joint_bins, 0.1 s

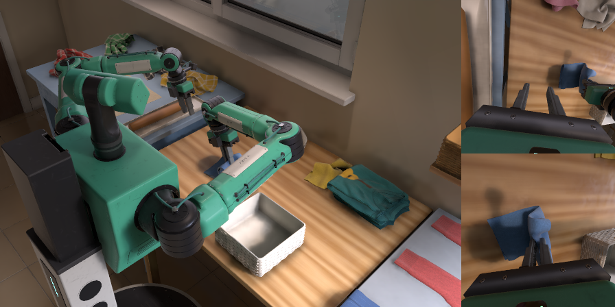R joints 96 0 -102 86 -86 97 -101, 530 66 75, 3 -32 -95, 10 -94 33, 8. L joints 94 66 -84 112 102 -84 45, 538 307 174, 8 -26 -96, -3 -96 26, 36. Torso joints 509. Base. Camera -336 -861 1114, 54 57 -62, 73 -69 0

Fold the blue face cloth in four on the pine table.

126 121 125 121 127 130 128 11 128 128 128 128 128 128 128 84 128 128 128 128
